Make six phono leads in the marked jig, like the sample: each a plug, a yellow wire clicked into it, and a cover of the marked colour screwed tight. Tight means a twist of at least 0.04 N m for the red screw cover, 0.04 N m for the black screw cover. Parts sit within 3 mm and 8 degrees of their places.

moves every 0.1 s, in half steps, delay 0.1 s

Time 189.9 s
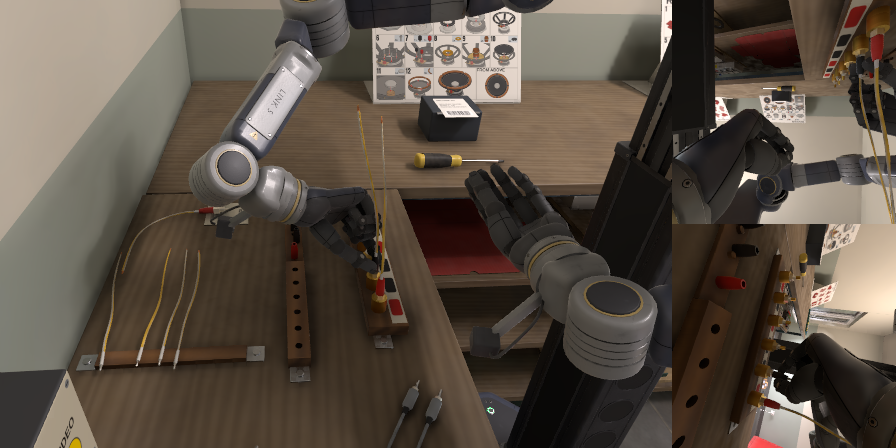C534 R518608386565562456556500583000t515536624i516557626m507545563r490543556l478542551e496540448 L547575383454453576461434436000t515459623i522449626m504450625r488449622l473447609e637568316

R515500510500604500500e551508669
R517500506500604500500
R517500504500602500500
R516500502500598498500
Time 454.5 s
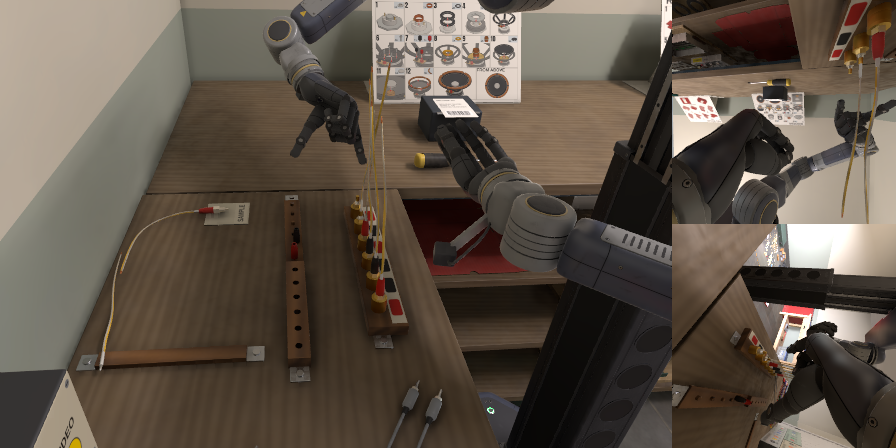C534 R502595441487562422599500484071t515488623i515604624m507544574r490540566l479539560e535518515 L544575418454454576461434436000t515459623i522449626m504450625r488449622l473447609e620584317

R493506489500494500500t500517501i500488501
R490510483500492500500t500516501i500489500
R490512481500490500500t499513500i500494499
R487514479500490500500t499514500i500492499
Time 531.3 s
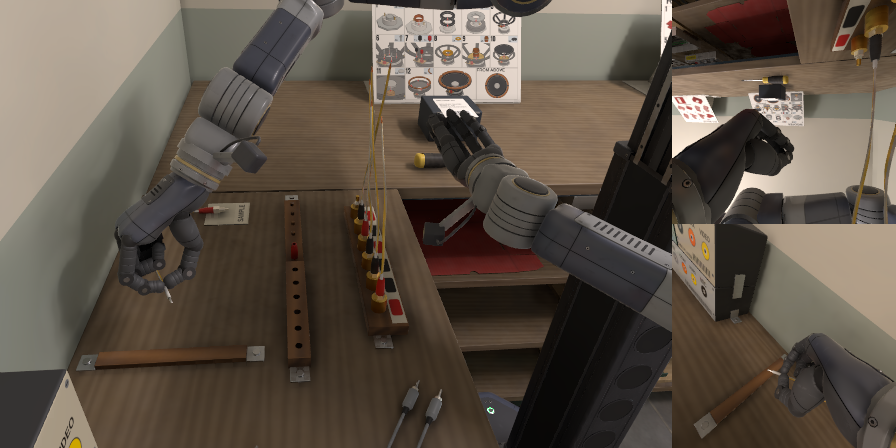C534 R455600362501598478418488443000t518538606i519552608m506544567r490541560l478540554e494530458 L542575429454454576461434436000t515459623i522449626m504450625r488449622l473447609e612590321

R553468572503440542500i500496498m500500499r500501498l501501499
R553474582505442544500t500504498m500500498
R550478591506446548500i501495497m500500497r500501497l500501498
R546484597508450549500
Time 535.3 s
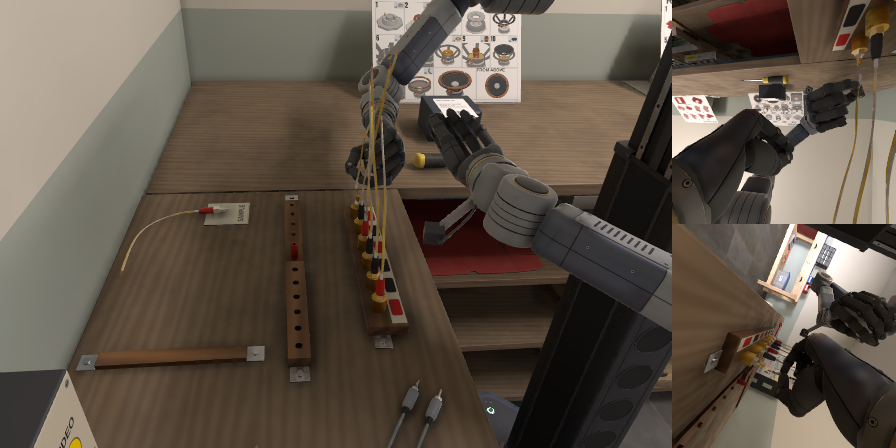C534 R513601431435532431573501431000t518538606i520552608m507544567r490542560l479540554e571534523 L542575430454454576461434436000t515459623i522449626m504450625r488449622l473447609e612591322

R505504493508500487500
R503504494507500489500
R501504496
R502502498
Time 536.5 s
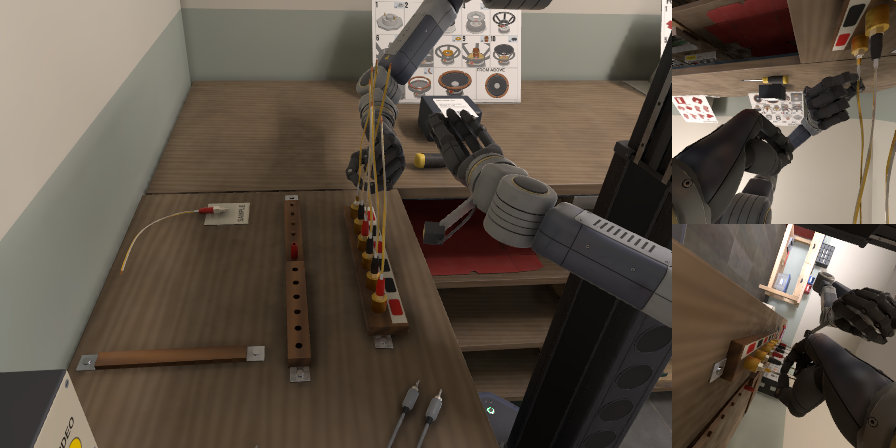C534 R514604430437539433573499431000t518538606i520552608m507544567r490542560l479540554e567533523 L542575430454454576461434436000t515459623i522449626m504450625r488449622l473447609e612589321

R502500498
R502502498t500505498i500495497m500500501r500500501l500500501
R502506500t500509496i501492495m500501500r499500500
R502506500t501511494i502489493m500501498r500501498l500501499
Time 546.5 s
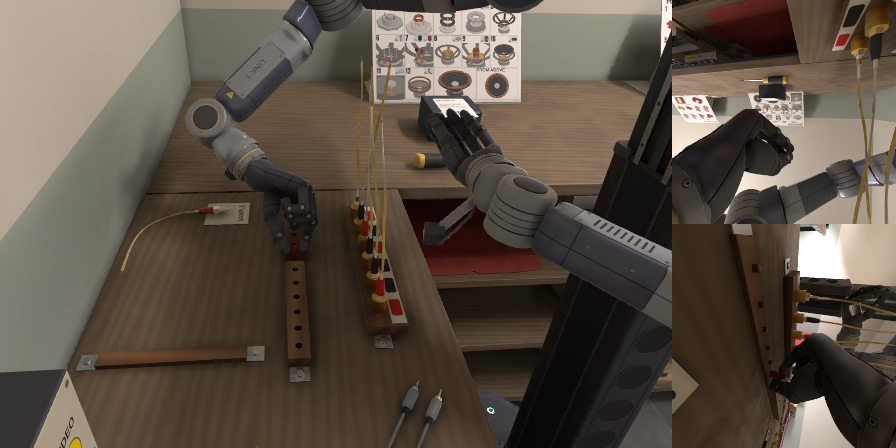C534 R489617406515562423598500519002t515535624i516560625m506544574r490540566l478539560e501538478 L542575430454454576461434436000t515459623i522449626m504450625r488449622l473447609e612589321

Rt500505500i501495500
Rt500503499i500497499
Rt501506497i501494497m500500497r500500497l501500498
hold
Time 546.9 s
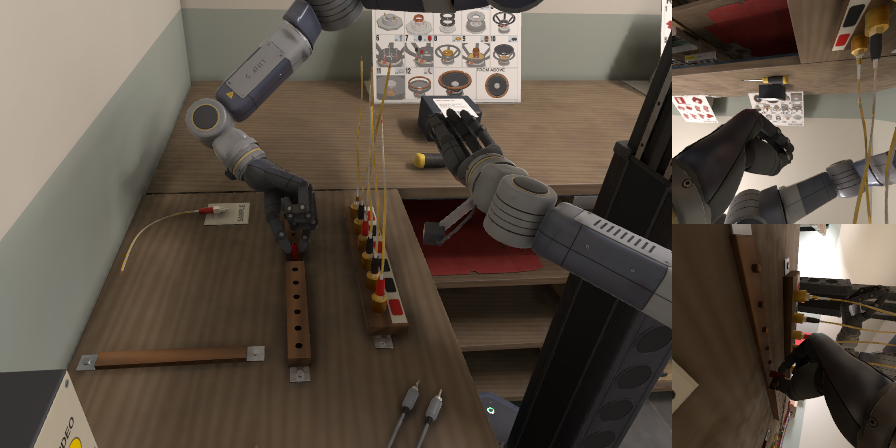C534 R489617406515562423598500519000t515536625i516559626m506544574r490540566l478539559e501538478 L542575430454454576461434436000t515459623i522449626m504450625r488449622l473447609e612589321

Rt501508498i501493498m500500497r500500497l501500497
Rm500500497r500500497
Rm500500497r500500497l500500498
Rm500500497r500500497l500500498
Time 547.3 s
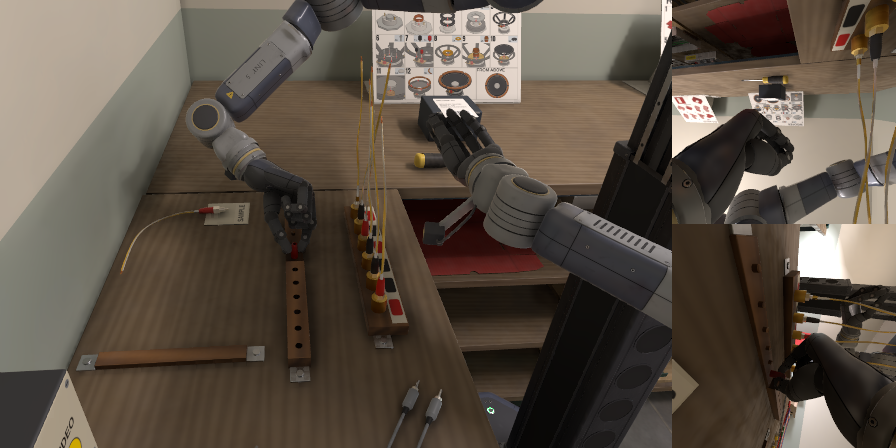C534 R489617406515562423598500519000t515537624i516558625m506544570r490540562l479539556e501538478 L542575430454454576461434436000t515459623i522449626m504450625r488449622l473447609e612589321

R502496500
R502488500m500500497r500501498l500501498
R502480498
R502474500
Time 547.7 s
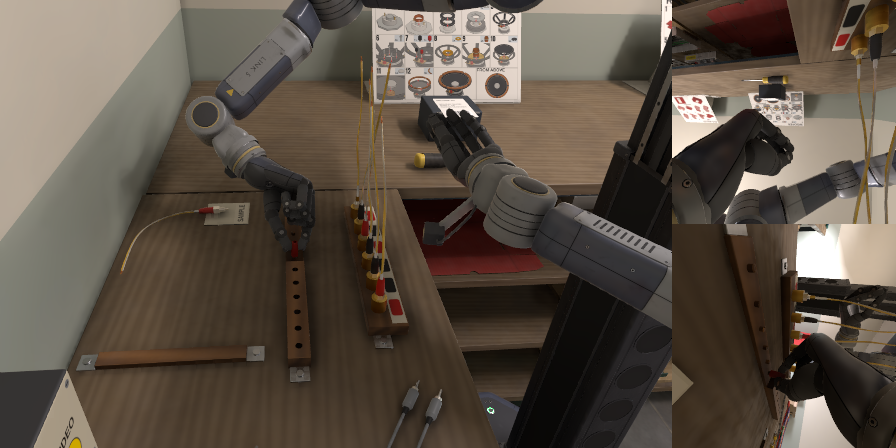C534 R489615406515562423598500519000t515537624i516558625m506544567r490540559l479540554e501537479 L542575430454454576461434436000t515459623i522449626m504450625r488449622l473447609e612589321

R502466504500502500500r500501499
R503456510500506500500
R506442515498510500500
R505428522498512500500
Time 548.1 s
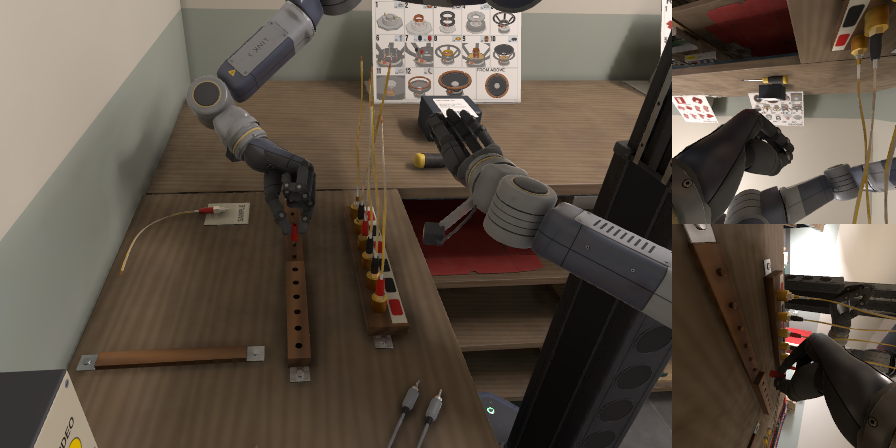C534 R489607408512562422599501516000t515537624i516558625m506544566r490541558l478540553e502532483 L542575429454454576461434436000t515459623i522449626m504450625r488449622l473447609e612589321

R506418530498512498500
R507412537498512498500e534436548
R508406547498512500500e545432553
R511402555498514500500e555438556
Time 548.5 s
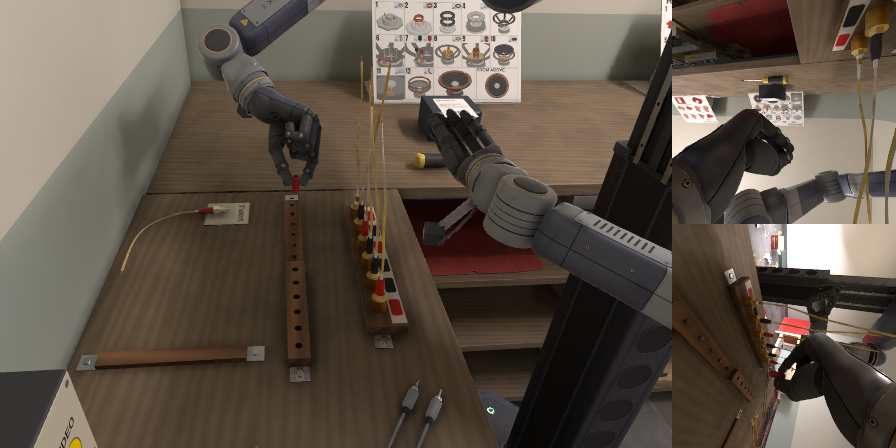C534 R490589415504561421600501506000t515537624i516558625m506544566r490542558l478540553e509520494 L542575430454454576461434436000t515459623i522449626m504450625r488449622l473447609e612589321

R513400559498514498500e563442553
R519400558498514498500e576470559
R522396550498514500500e582492560
R529394541498514500500e581498552
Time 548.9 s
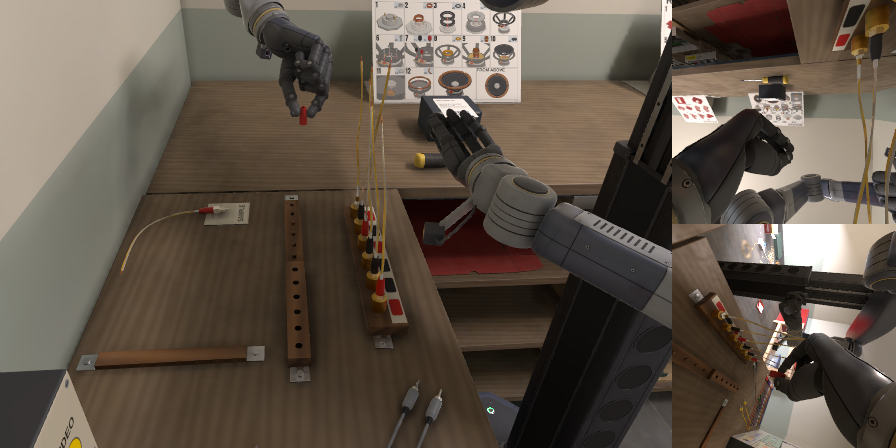C534 R492566428495560420600501495000t515537624i516558625m506544566r490542558l478540553e523509507 L542575430454454576461434436000t515459623i522449626m504450625r488449622l473447609e612589321

R537396524498512500500e571498539
R543402503496512499500e560508531
R551418486496512499500e556508525
R560442476498512500500e555496519
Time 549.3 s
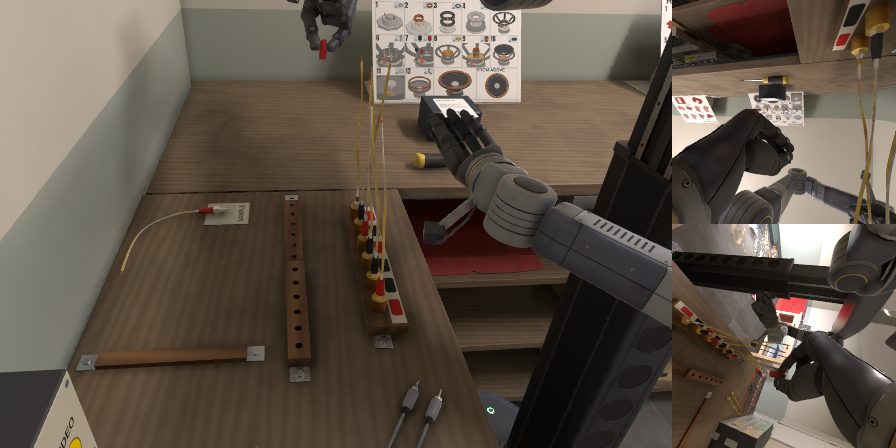C534 R500544432487558420599500485000t515537624i516558625m506544566r490542558l478540553e540508516 L542575430454454576461434436000t515459623i522449626m504450625r488449622l473447609e612589321

R561472474498512500500e554492515
R556504477498510500500e548504514
R538516485498508500500e533506508
R517510494
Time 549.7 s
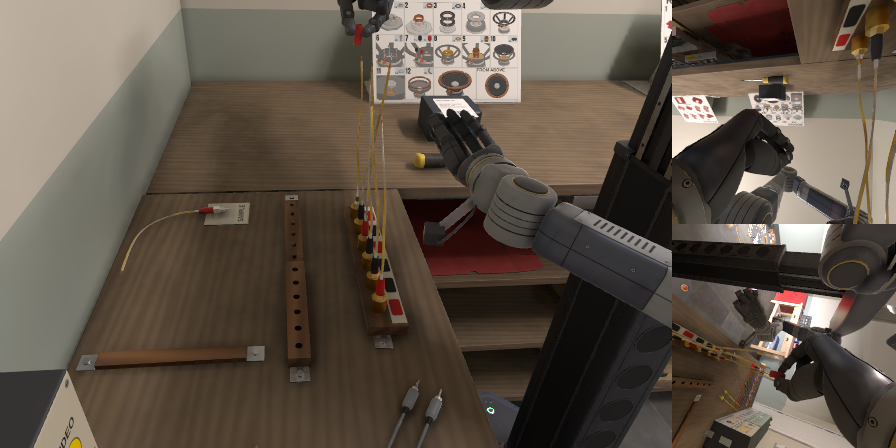C534 R512541428480558421597501476000t515537624i516558625m506544566r490542558l478540553e552507520 L542575430454454576461434436000t515459623i522449626m504450625r488449622l473447609e612589321

hold
hold
hold
hold
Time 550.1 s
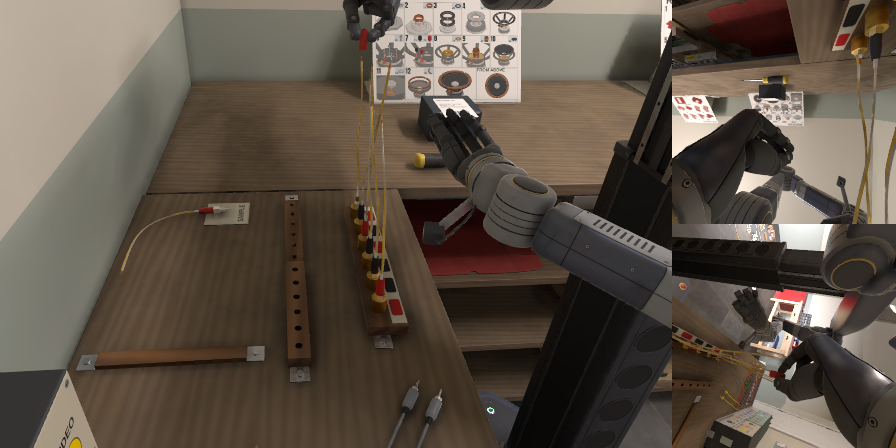C534 R513541427479558421597501475000t515537624i516558625m506544566r490542558l478540553e554507521 L542575430454454576461434436000t515459623i522449626m504450625r488449622l473447609e612589321

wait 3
R502502498
R504506498
R504510498
R502512498
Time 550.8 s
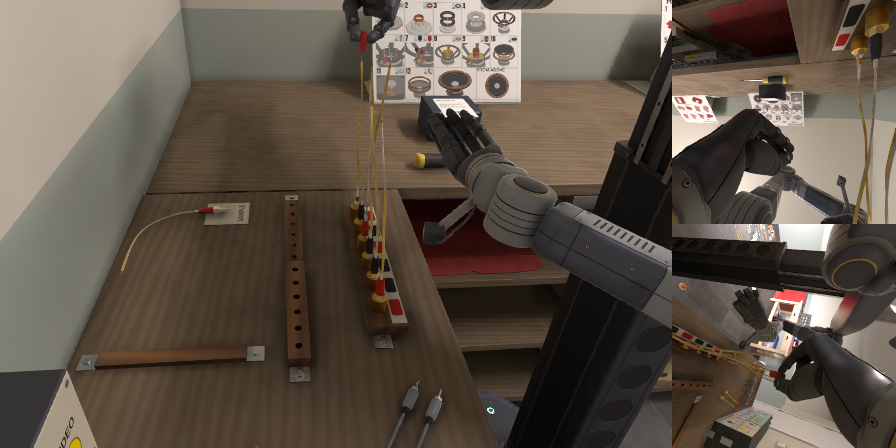C534 R513542427480558421597500475000t515537624i516558625m506544566r490542558l478540553e554508521 L542575430454454576461434436000t515459623i522449626m504450625r488449622l473447609e612589321

R502514498
R504518498
R506520499
R510524501
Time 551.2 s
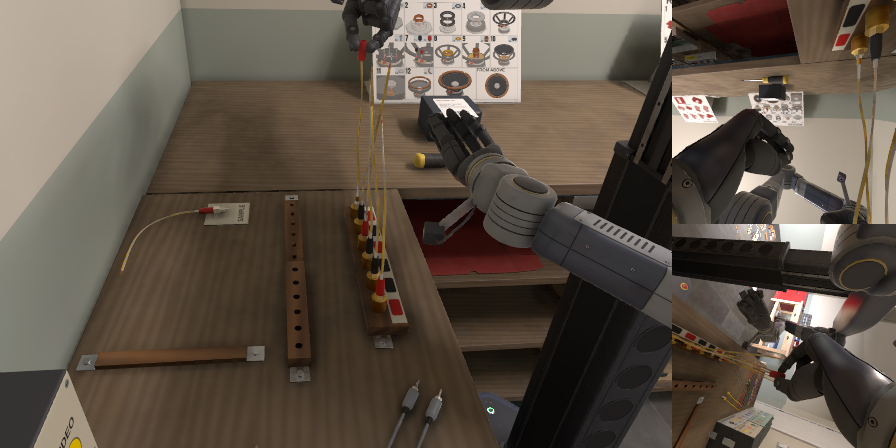C534 R513546427480557421597500475000t515537624i516558625m506544566r490542558l478540553e553510521 L542575430454454576461434436000t515459623i522449626m504450625r488449622l473447609e612589321

R512528502500500500500
R515534504
R517536506
R512522502
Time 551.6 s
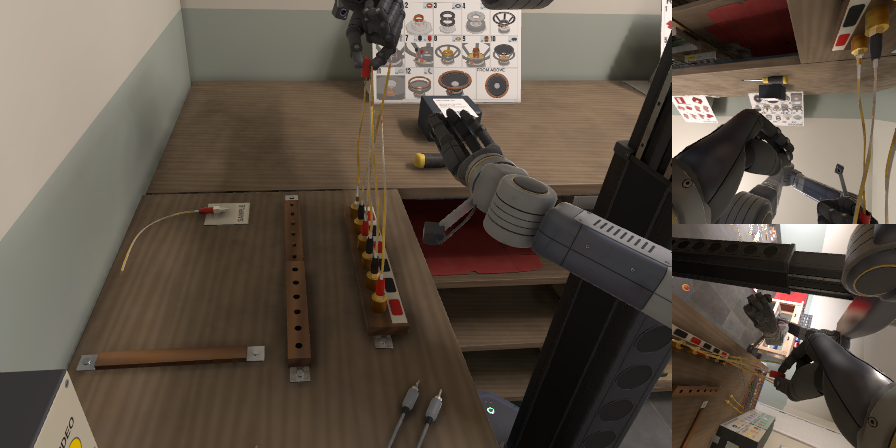C534 R515552428480557421597500475000t515537624i516558625m506544566r490542558l478540553e555513522 L542575430454454576461434436000t515459623i522449626m504450625r488449622l473447609e612589321

hold
hold
hold
R498512500500488500500t501509497i502491497m500500499r499501499l500501499
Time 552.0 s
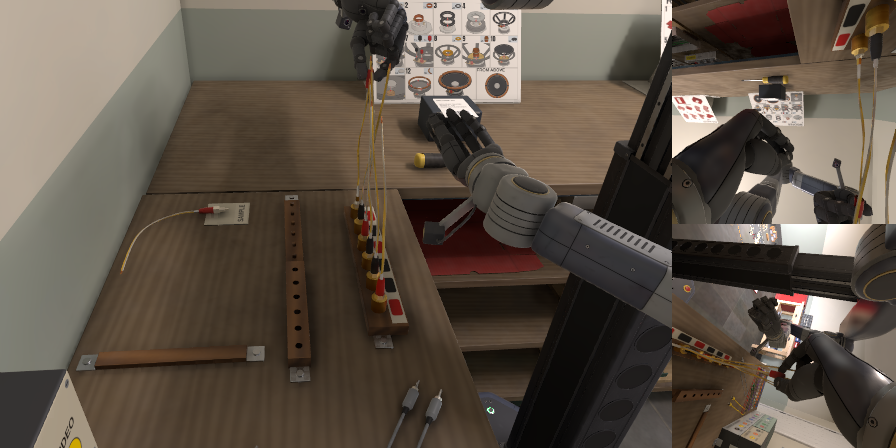C534 R516555429480557421597500475000t515537624i516558625m506544566r490542558l478540553e556515522 L542575430454454576461434436000t515459623i522449626m504450625r488449622l473447609e612589321

R497528504500474500500m500500498
R493548505500460500500r500501498l500501498
R491564505502448500500i501490497m500500498
R489576505504444500500
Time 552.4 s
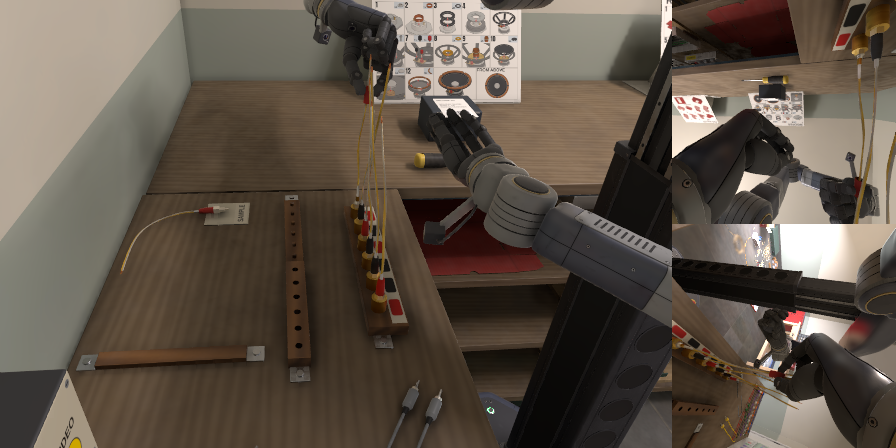C534 R515563430499557418600500499000t515537624i517558625m506544564r490543557l478542552e546519520 L542575430454454576461434436000t515459623i522449626m504450625r488449622l473447609e612589321

R489584505504444501500
R493586505502444502500
R494582503502442502500e413524436
R494574501504442501500e410498423
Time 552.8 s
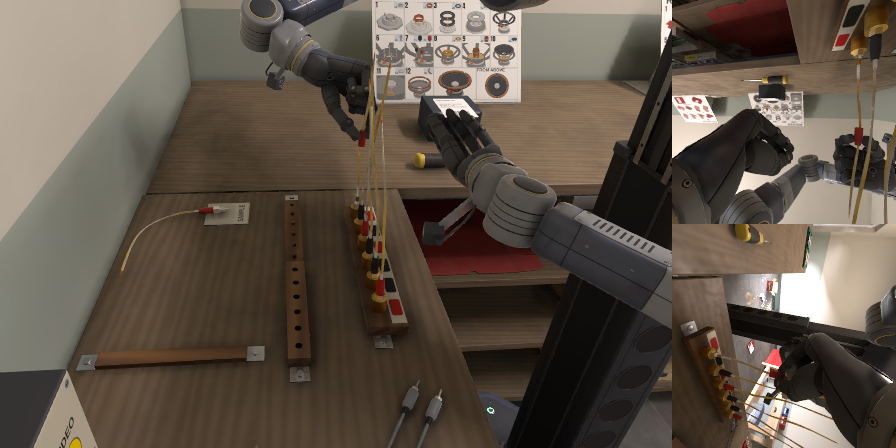C534 R514582432533558426591500541000t515537624i516558626m506545563r490543556l478542551e525528510 L542575430454454576461434436000t515459623i522449626m504450625r488449622l473447609e612589321

R494566499504444501500e412478412
R493552495502444504500e426482412
R495540493502444504500e438484411
R497532492502442504500e449492412
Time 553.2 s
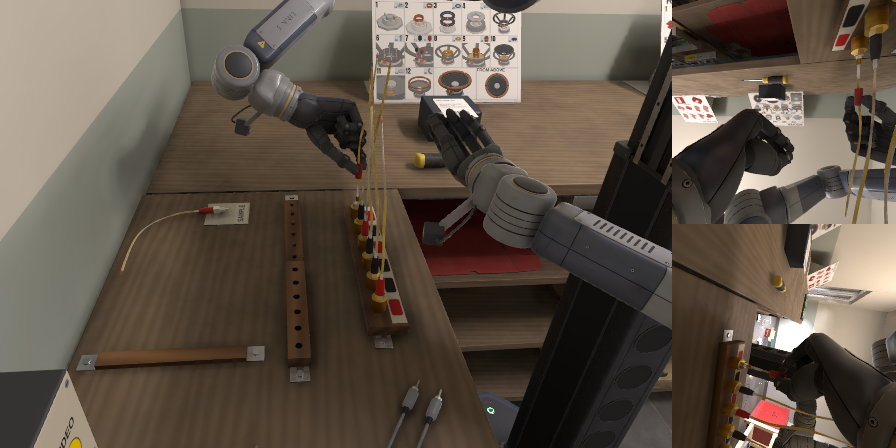C534 R513596432561559448565500576000t515537624i516558626m506545563r490543556l478542551e507526492 L542575430454454576461434436000t515459623i522449626m504450625r488449622l473447609e612589321

R499528492500442504500
R501526492500444502500
R501524492502448504500
R501520494502468504500
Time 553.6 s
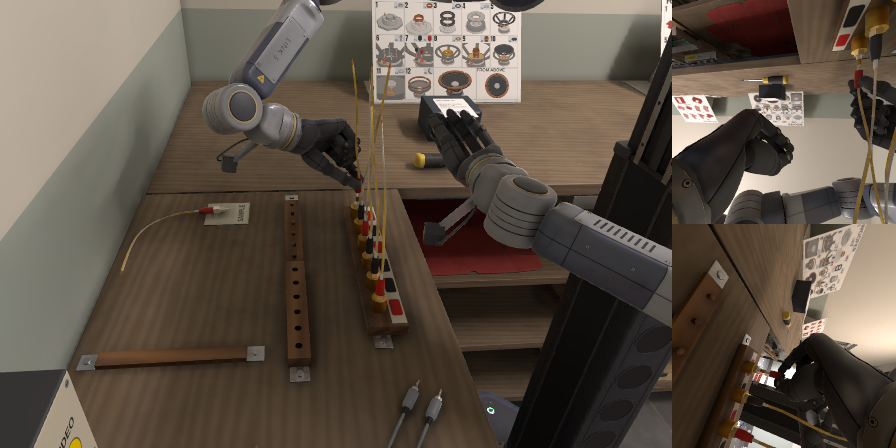C534 R513602432577561479527500596000t515537624i516558626m506545563r490543556l478542551e498527474 L542575430454454576461434436000t515459623i522449626m504450625r488449622l473447609e612589321

R502518498500490502500
R502514500
R502512502
R502510500500500500500
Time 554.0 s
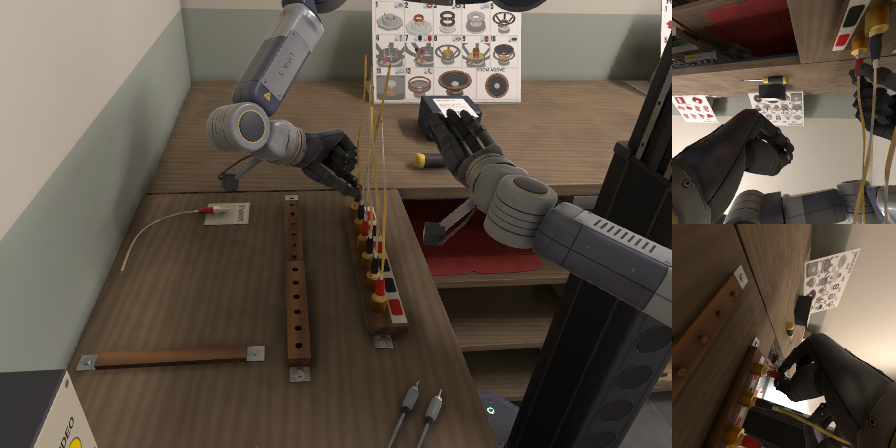C534 R513606432578562486518500598000t515537624i516558626m506545563r490543556l478542551e496529468 L542575429454454576461434436000t515459623i522449626m504450625r488449622l473447609e612589321

R502506500500508500500
R505504505500544500500
R508504513500584500500
R510504515498604502500
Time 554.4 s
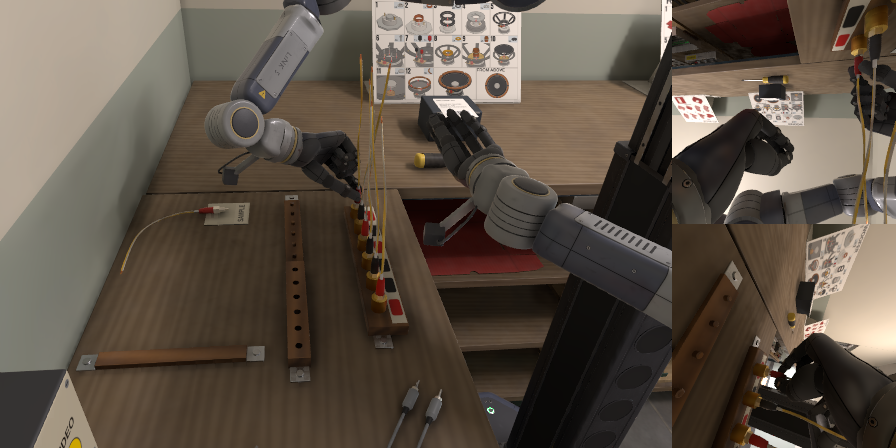C534 R513607432573561470539500592000t514537624i516558626m506545563r490543556l478542551e498530472 L542575429454454576461434436000t515459623i522449626m504450625r488449622l473447609e612589321

R514502512500608502500
R515502508500608500500
R517502506500608500500
R516502502500608500500t504510497
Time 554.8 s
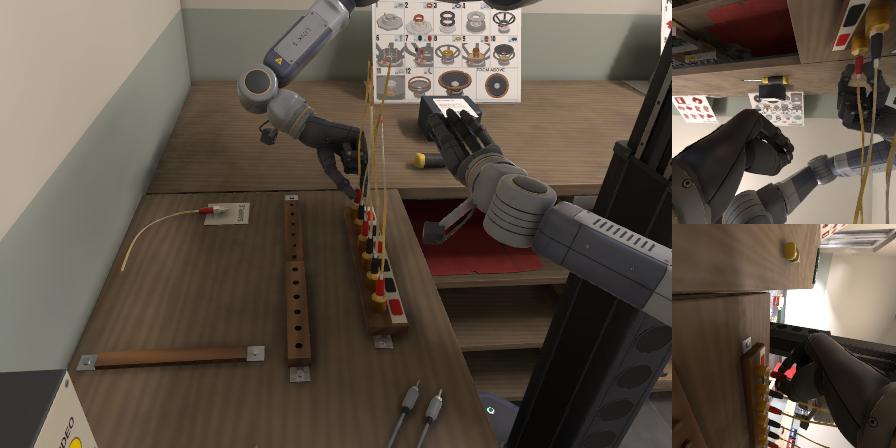C534 R514607433528562427593500536000t513537624i516558626m506545563r490543556l478542551e515532500 L542575430454454576461434436000t515459623i522449626m504450625r488449622l473447609e612589321

R518502500500608500500
R518502496498608500500
R515500492498608500500
R513500490500608498500e662498520
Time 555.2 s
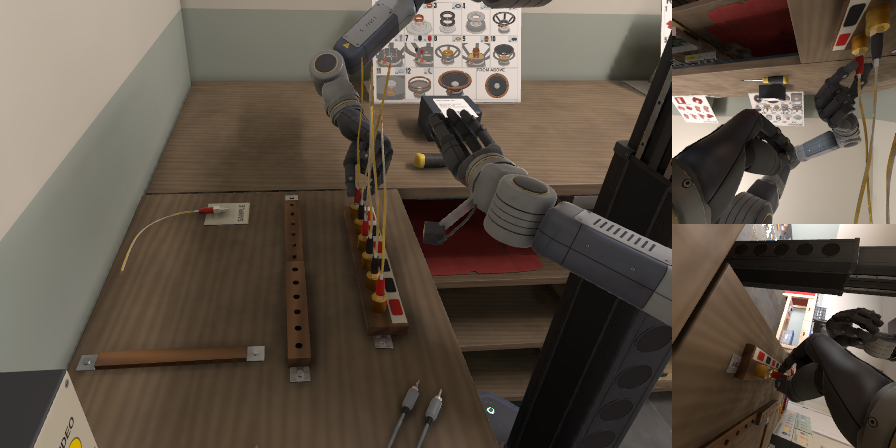C534 R515607433466561428591501458000t513537624i516558626m506545563r490543556l478542551e549533520 L542575430454454576461434436000t515459623i522449626m504450625r488449622l473447609e612589321

R511500489500600498500e639498503
R505500491500562500500
R501500496500522500500
hold
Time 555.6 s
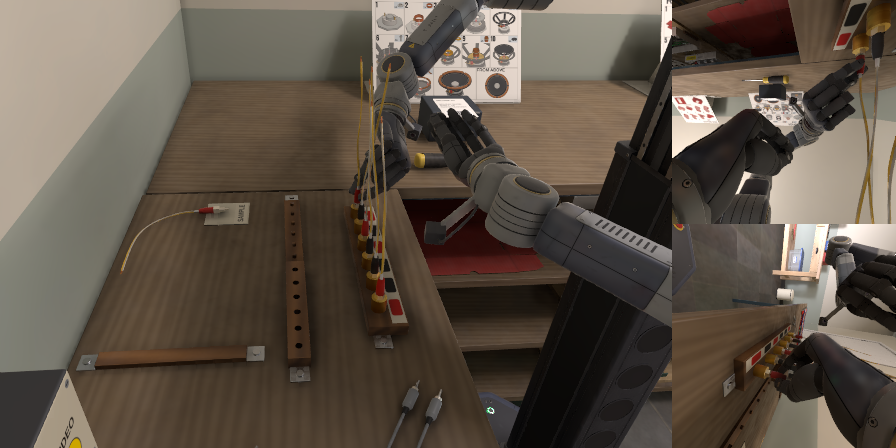C534 R515607432433561458554500416000t514536624i516558625m506545563r490543556l478542551e577533523 L543575430454454576461434436000t515459623i522449626m504450625r488449622l473447609e612589321

R498502500500502498500t504510497i501492497m500501500
hold
hold
R500500500t503506499i501495499
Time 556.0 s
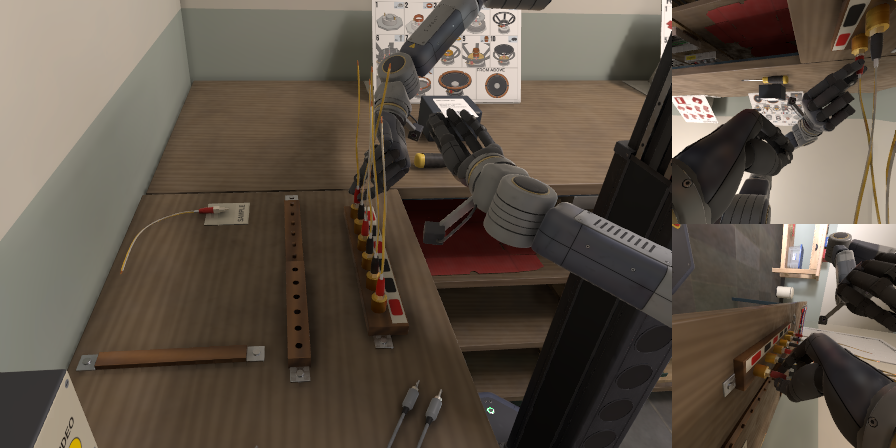C534 R515607432433562458553500415000t514537624i516558625m506545563r490543556l478542551e578533523 L542575430454454576461434436000t515459623i522449626m504450625r488449622l473447609e612589321

R500500500500494500500t500501500i500499500
R496500502500456500500t500499500i500501500m500499500
R491500507500416500500t500497500i500502500
R485500508500398500500t500496500i499504500
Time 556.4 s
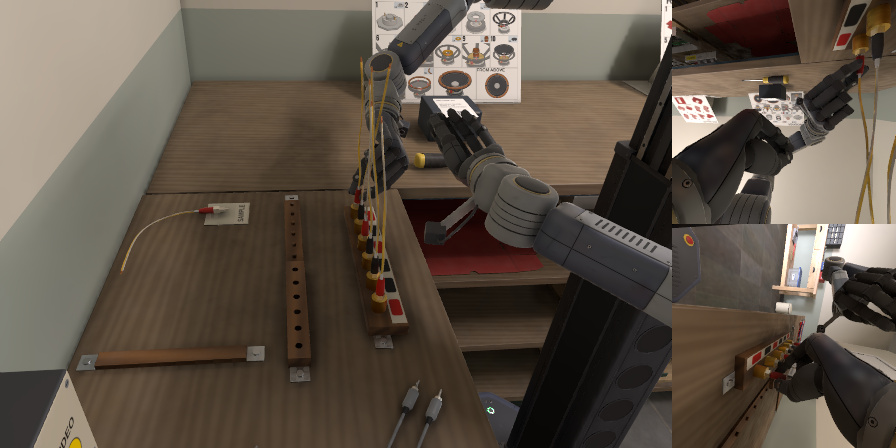C534 R516607432444561444571500429002t514535625i516559626m506545563r490543556l478542551e572533523 L543575430454454576461434436000t515459623i522449626m504450625r488449622l473447609e612589321

R482500504500394500500t500496500i499504500
R484498500500394500500t501497500m500499503r500498502l500499501
R485496496500394500500m500499507r500498506l500499503
R487496494502394500500m500500505r500500505l500499503
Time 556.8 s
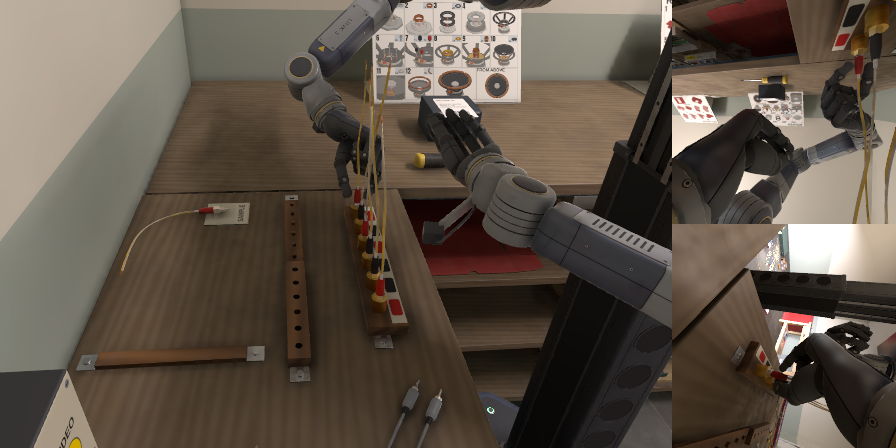C534 R514607433501561421600500501008t514531625i515564626m507544565r490541557l478541552e537532516 L542575430454454576461434436000t515459623i522449626m504450625r488449622l473447609e612589321

R489498491502394500500m500500503r500500503l501498506
R489498489500394500500m500500502r500500502
R490498487500394500500r500500502l500500503
R494496485500392502500m500500502r500500502l500500502
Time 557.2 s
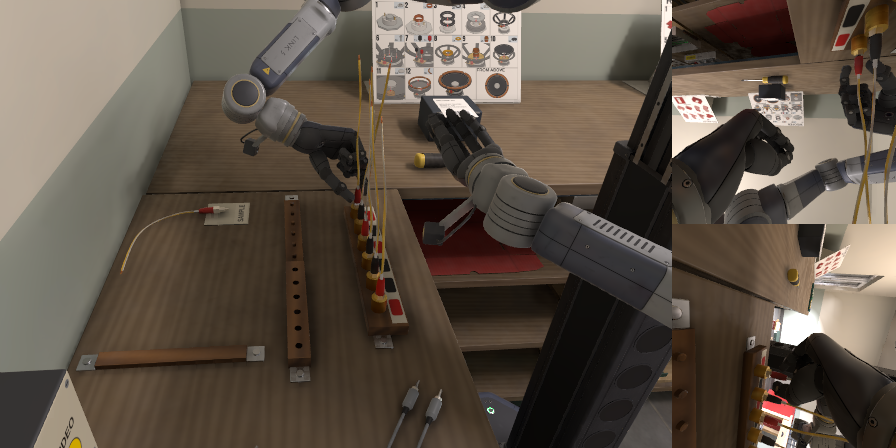C534 R513607433557561445569500573008t515531625i515564626m507543570r490541562l479539558e508532492 L542575430454454576461434436000t515459623i522449626m504450625r488449622l473447609e612589321

R498496484500400502500m500500502r500500502
R499498490502438500500m500500502
Rm500500502r500500502
Rm499500502r500499501
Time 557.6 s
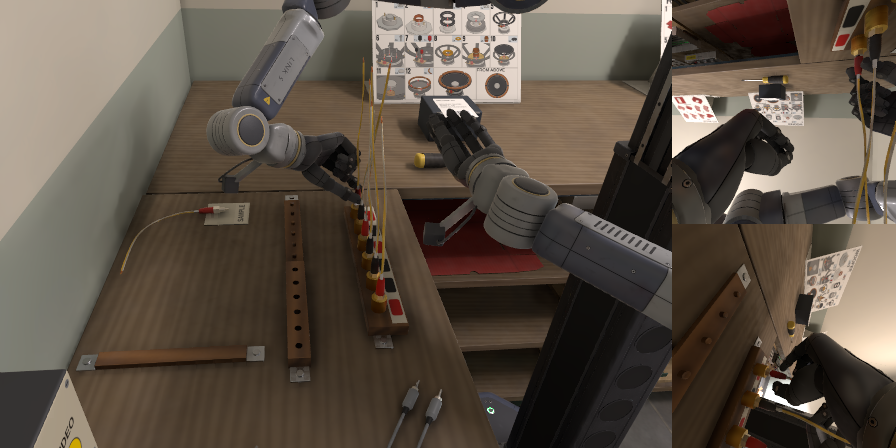C534 R513607431578561486518500598008t515531625i515564626m507543572r490541565l478539559e497531469 L542575429454454576461434436000t515459623i522449626m504450625r488449622l473447609e612589321

Rm499500502r500499501
hold
hold
Rt501506500i501494500
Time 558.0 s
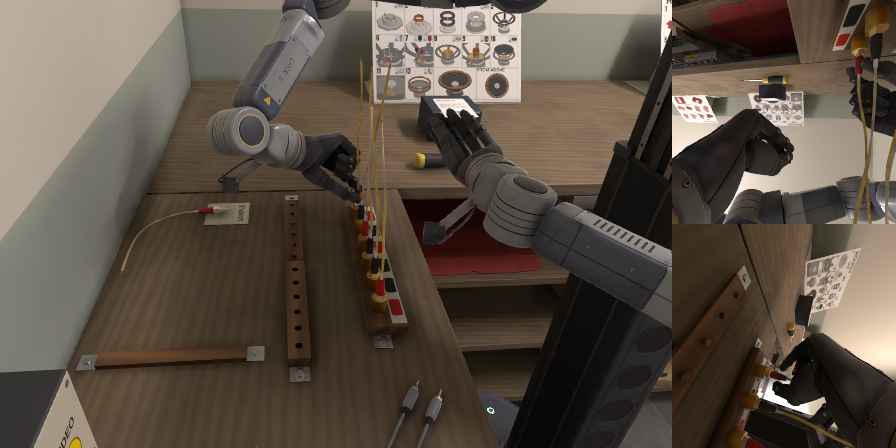C534 R513607432578561486518500598008t515531625i515564626m506543574r490540566l478539559e497531468 L542575430454454576461434436000t515459623i522449626m504450625r488449622l473447609e612589321

hold
R504500500t500506500i501493500
R504500501498506502500i501493500
R505502505498544502500t500504498i500495498
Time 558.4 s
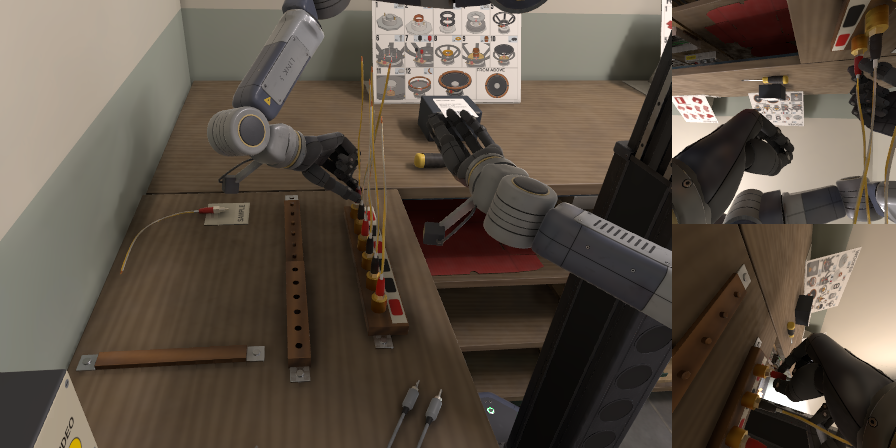C534 R513607432578561485519500598001t515535625i516559626m506543574r490540566l478539559e497531468 L542575429454454576461434436000t515459623i522449626m504450625r488449622l473447609e612589321

R507502511500584500500t501509497i501491496m500500497r500500498l501501498e538508596
R510502515500602498500t502510497r500500497e559506620
R512502513498604500500m501500497l501500497
R513500508500604500500m501500497r500500497l500500498
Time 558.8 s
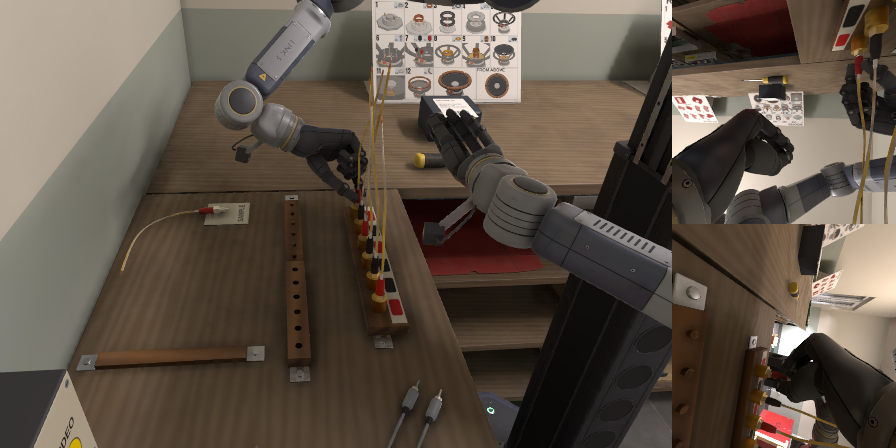C534 R513608433554562443572500569000t514535625i516557625m506543572r490540564l479540557e504532487 L542575430454454576461434436000t515459623i522449626m504450625r488449622l473447609e612589321

R517500504500604500500t503509497m500500497r500500497l500500498
R516500502500604500500m500500497r500500497l500500498
R516500500498604500500
R518500498498606500500m500500497r500500497l500501498
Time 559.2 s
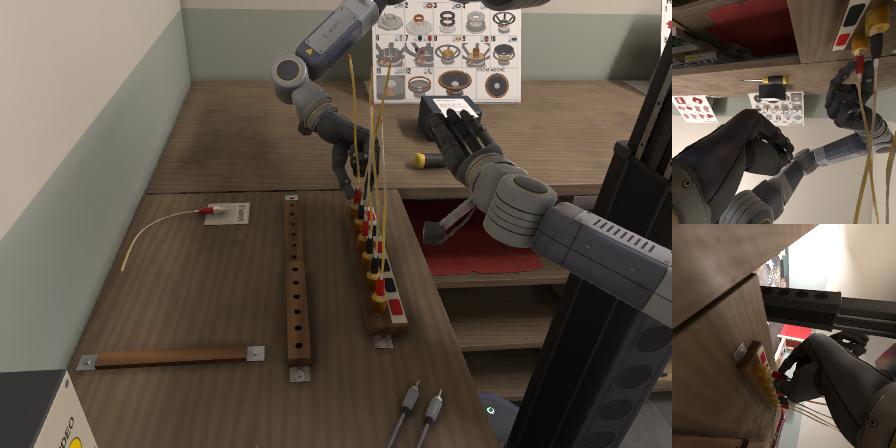C534 R514608433497562421600500496000t514536624i516557625m507544568r491540560l479540555e531533513 L542575430454454576461434436000t515459623i522449626m504450625r488449622l473447609e612589321

R515500494500606500500
R513500490500604500500m500500497r499501498l500501498
R511500489500596500500
R505498493500560500500m500501498r500501499l500501498
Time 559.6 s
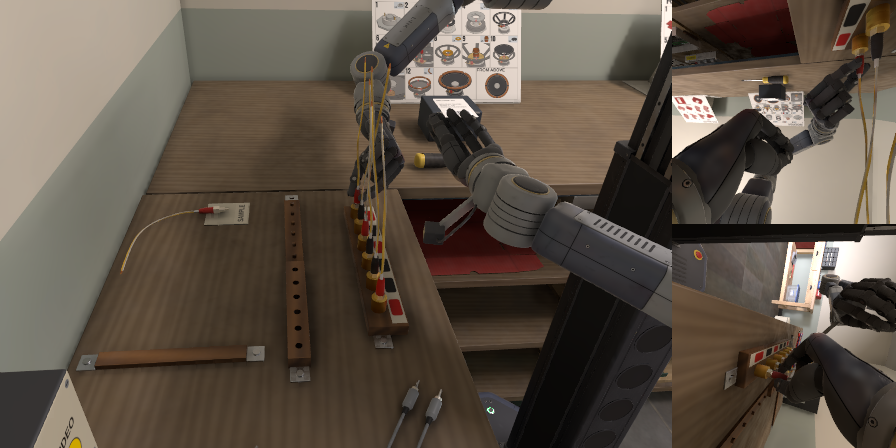C534 R515608432442561447567500426000t514536624i516557625m507544565r490540558l479541552e568534523 L542575430454454576461434436000t515459623i522449626m504450625r488449622l473447609e612589321

hold
R498500500500502500500m500501498r500501499
hold
hold
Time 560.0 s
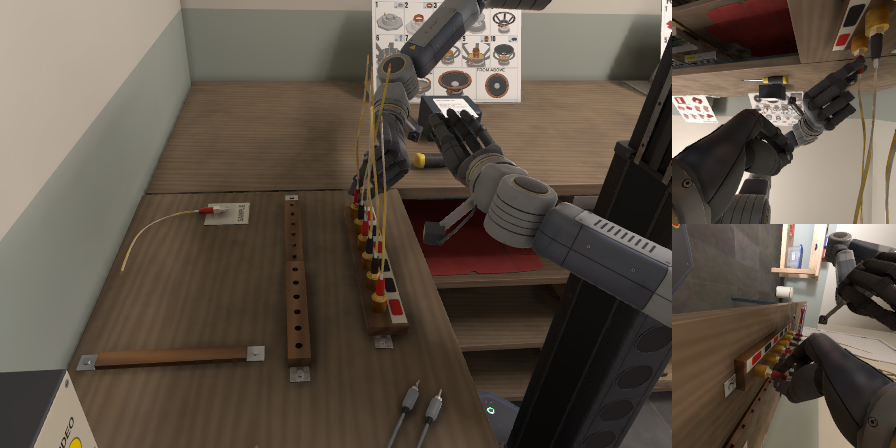C534 R515607432433562458553499415001t515536624i516557625m507545563r490541557l478542551e579535522 L542575430454454576461434436000t515459623i522449626m504450625r488449622l473447609e612589321

Rt502506498i501495498r500501500
R502498500502492502500t500501500i500499500r500500501
R499498504502456502500t500499500i500501500m500500501r500499500
R493498507500416500500t500498500i500502500r500499500
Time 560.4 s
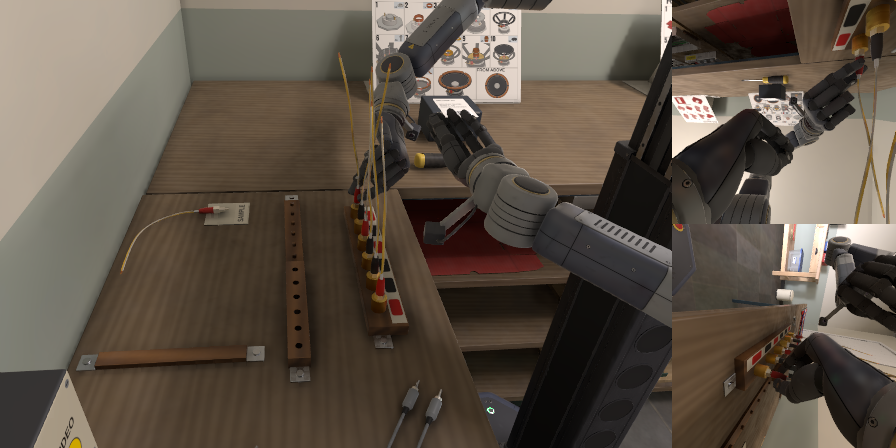C534 R515607432436561454559500419002t515535624i516558626m507545563r490542557l478542551e578534522 L542575430454454576461434436000t515459623i522449626m504450625r488449622l473447609e612589321

R487498508500398500500t500497500i500503500
R484500504500394500500t500496500i499504500
R484500500500394500500t500497500m500500502r500500502l500499501
R485498496500394500500m500501504r500500504l500498504
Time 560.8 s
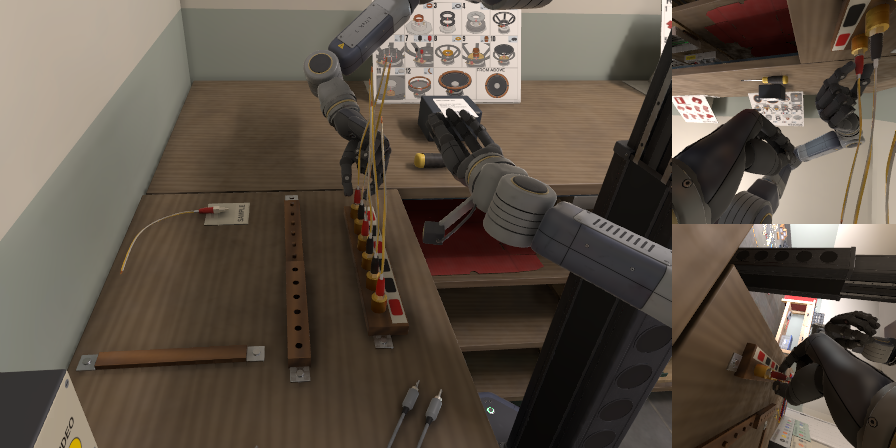C534 R514607433486561422598500482008t515531624i515562626m507545564r490541557l478542551e547533520 L542575430454454576461434436000t515459623i522449626m504450625r488449622l473447609e612589321

R487498494502394500500m500499506r500499503l500499503
R489500491502394502500m500499503r500499506l501499505
R491500489502394502500m500498505l500500503
R493500489500394500500r500501503l500500503
